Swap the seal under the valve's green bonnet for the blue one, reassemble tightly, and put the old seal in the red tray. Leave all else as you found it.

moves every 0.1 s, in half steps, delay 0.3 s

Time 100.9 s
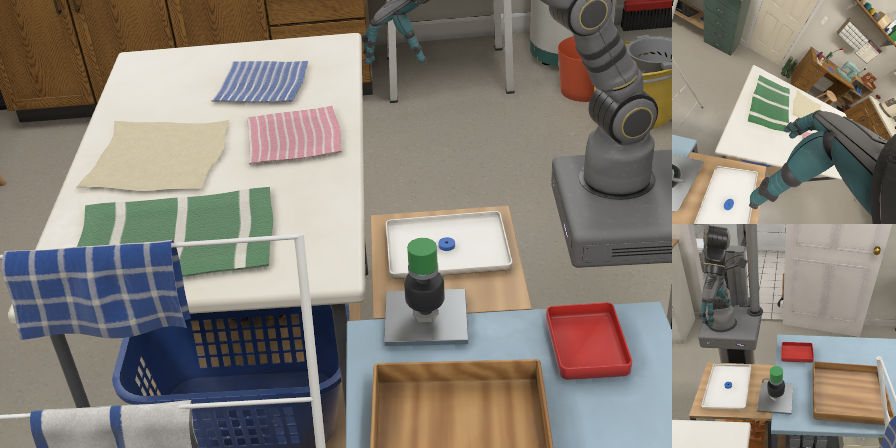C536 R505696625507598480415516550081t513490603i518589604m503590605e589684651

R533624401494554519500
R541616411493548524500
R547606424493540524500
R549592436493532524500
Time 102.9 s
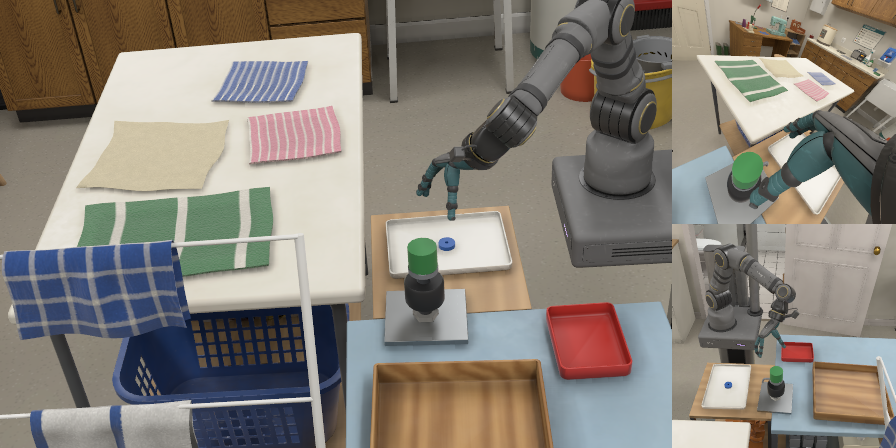C536 R519741590467591476456508590081t513490603i518589604m503590605e596684640

R499498503
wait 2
R490514495504510488500t500504501i500496501m500496500e467518480
R479532488510518475500m500495500
R468546482515526465500t500504501i500495501m500495500
R465552478516528462500t500506501i500497501m500499500
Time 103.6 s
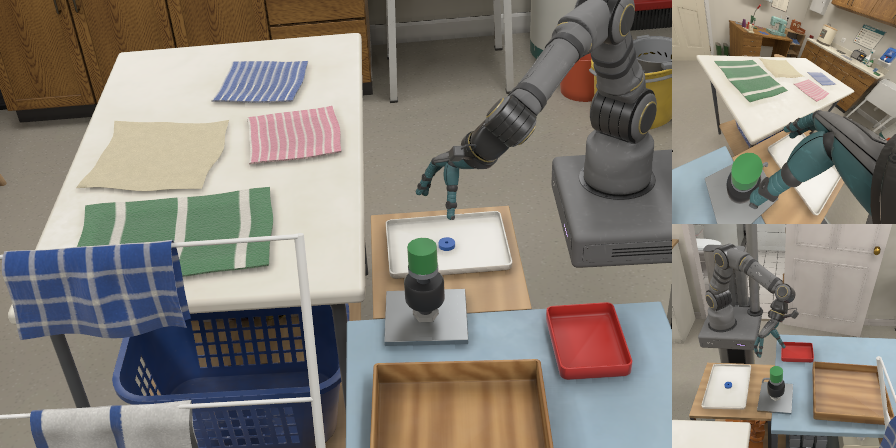C536 R519741590468592477457508590081t513491604i518588605m503589605e595684640

R467554480517528464500t500515502i500491502m500497501
R471558483518528466500t500504501i500498500m500498500
R479562488517524471500t500510501i500494501m500495500
R487566492515520476500t500493499i500504499m500500499
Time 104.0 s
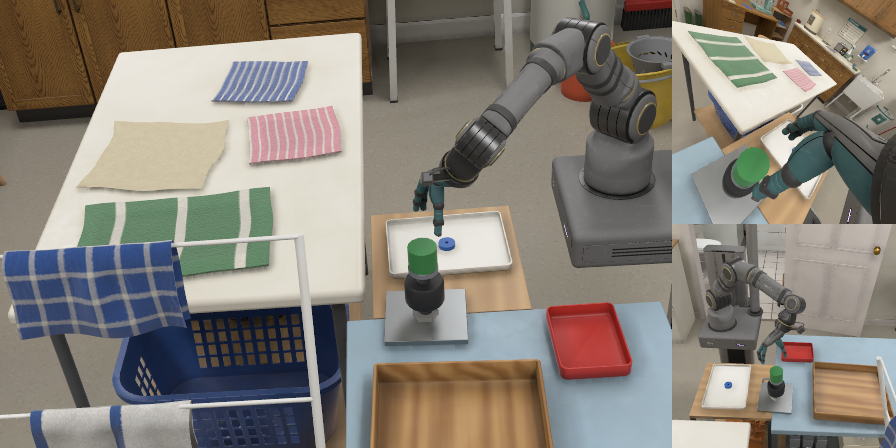C536 R514749587485598489473506596071t513499605i518581606m503584605e582697628

R493562498509514484500i500504499m500501500
R498554501
R499536503501502497500
hold
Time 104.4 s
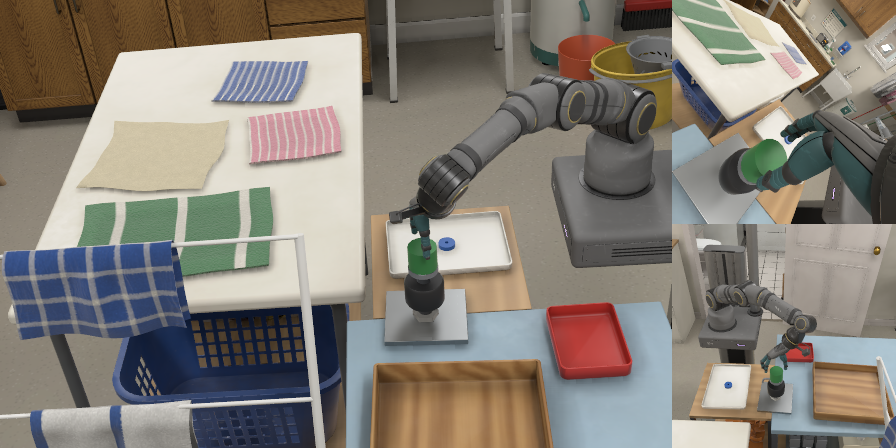C536 R512760586499600499486501599070t513499606i518581606m503582605e572716618

hold
hold
R501498502
hold
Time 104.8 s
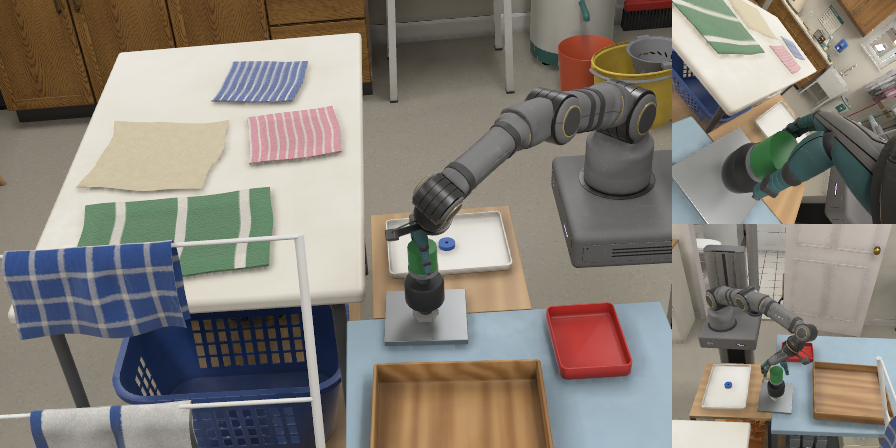C536 R512764586500600500487500599074t513496605i518583606m503583605e571718617

hold
R501500502t500501500i500498500m500498500
Rt500506500i500493500m500493500
R501502502t500510500i500489500m500488500
Rt500509500i500490500m500488500
Rt500508500i500490500m500488500
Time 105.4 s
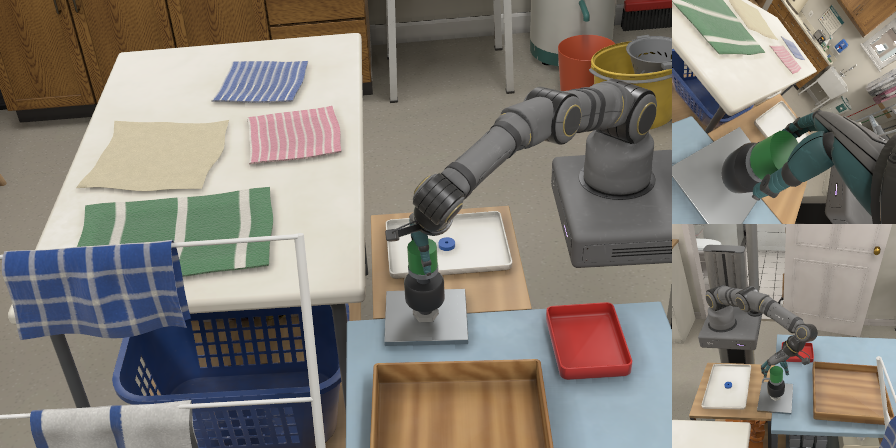C536 R512765586500600500487500599070t513498605i518580606m503580605e571718618

Rt500508500i500490500m500490500
R499498503t500508500i500496500m500495500
Rt500504499i500495499m500497499
Rt502525495i499483496m500491497
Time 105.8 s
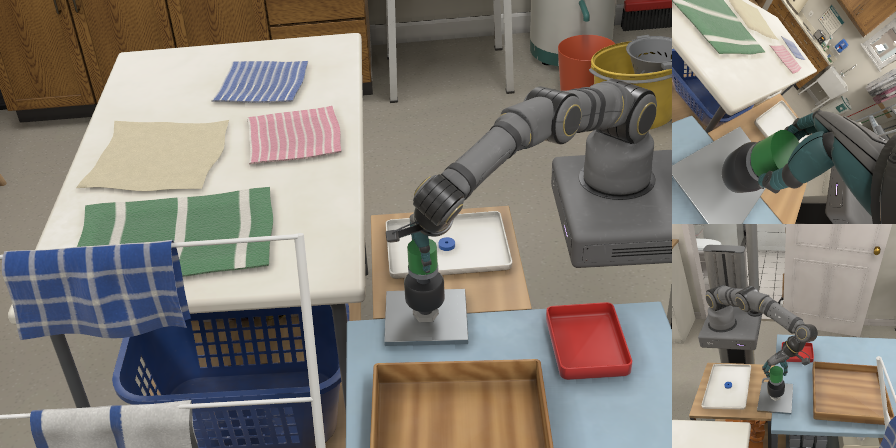C536 R512765586500600500487500599047t513508605i518568606m503567606e571718618

Rt504542486i499471491m500484495
Rt505547481i499467489m501482494
R499498503500494500500t506549478i499464487m501478493
R501496502500464500500
R501496502500430500500t506547480i501465488m501479494
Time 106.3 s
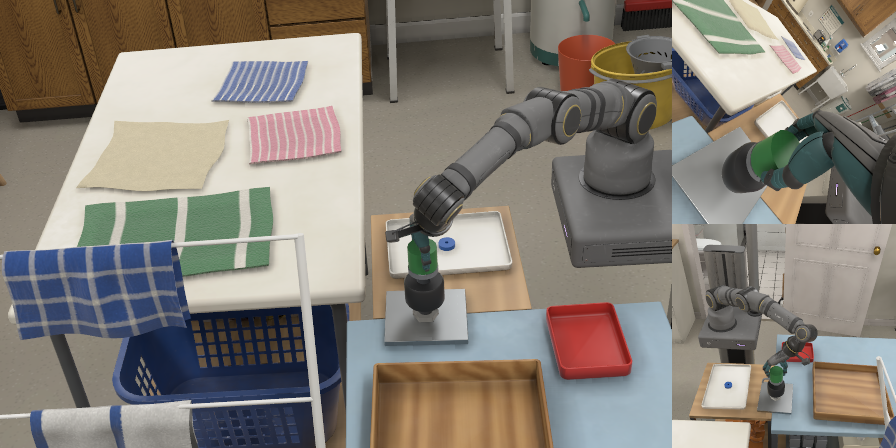C536 R512765586500600500487500599043t512511605i516567605m503565605e571718617

R499496503498398501500t503541485i498470491m501482495
R496498501498378501500t499534490i500474493m502485496
R498496501498368501500t495527494i503479496m503489497
R497496499501364502500t494519497i501484498m502491498
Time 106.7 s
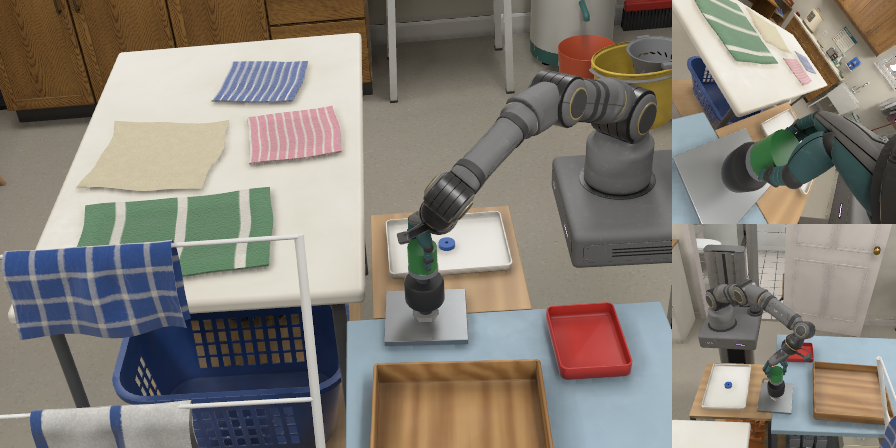C536 R512765586501600500458500591042t517511605i515567605m501564606e576706622

R500498500500362500500t498515498i500488498m501493498
R503498501500364500500t500512499i499491499
R504498501498366501500t501516498i499489498
R504498501498368501500t502528494i499481496m501488497
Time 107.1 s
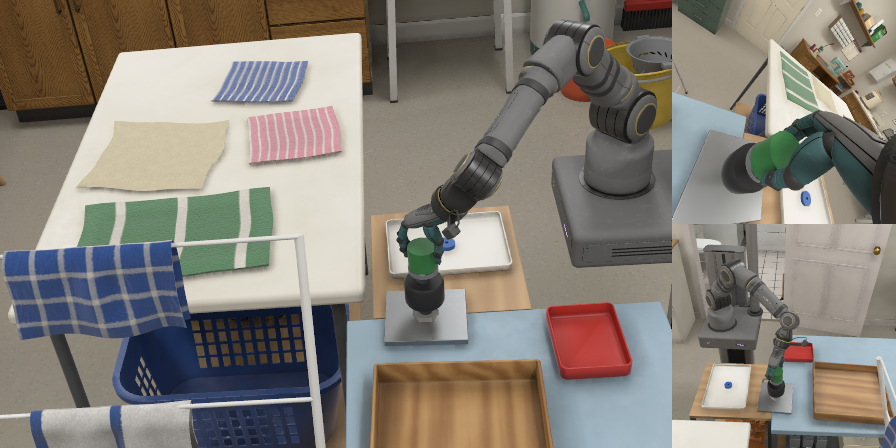C536 R511765586500600500407500537044t511509605i518565606m503565606e584691635

R505500502500370500500t504544485i499470490m501482494e476492583
R503500501500374500500t506549479i499464487m501478493
R503500501500376500500i499464486m501478492
R503498501497372499500t506547480i499465487
